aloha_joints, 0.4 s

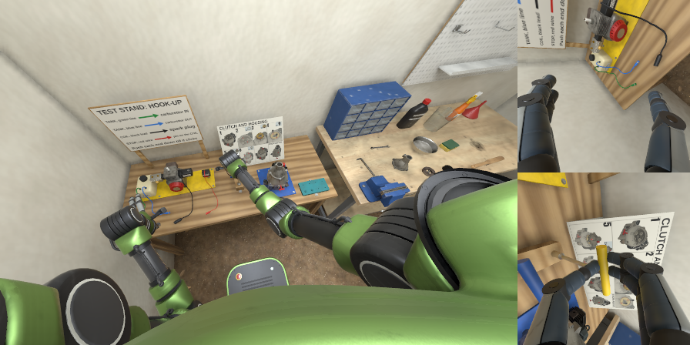R joints -26 25 64 -6 -78 27, 698 17 1027, 80 -1 -60, 60 1 80, 7, tips 0 -13 144, 12 11 145, -12 12 146. L joints 26 -15 134 0 -109 0, 425 386 1147, 69 33 -65, -58 -28 -76, 126, tips 0 75 145, 12 -74 147, -12 -74 147. Torso joints 842. Base. Head -12 58. Camera 101 -13 1834, 52 -11 -85, -21 -98 0
[0.447, -0.266, 2.346, 0.001, -1.908, 0.000, 1.00, 0.000, 0.075, 0.145, 0.012, -0.074, 0.147, -0.012, -0.074, 0.147, -0.461, 0.441, 1.116, -0.113, -1.356, 0.472, 0.06, 0.000, -0.013, 0.144, 0.012, 0.011, 0.145, -0.012, 0.012, 0.146, 0.842, 0.000, 0.000, 0.000, -0.208, 1.014]

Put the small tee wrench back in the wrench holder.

[0.447, -0.266, 2.346, 0.001, -1.908, 0.000, 1.00, 0.000, 0.075, 0.145, 0.012, -0.074, 0.147, -0.012, -0.074, 0.147, -0.459, 0.462, 1.016, -0.109, -1.285, 0.478, 0.00, 0.000, 0.010, 0.132, 0.012, -0.009, 0.135, -0.012, -0.009, 0.137, 0.842, 0.000, 0.000, 0.000, -0.208, 1.014]
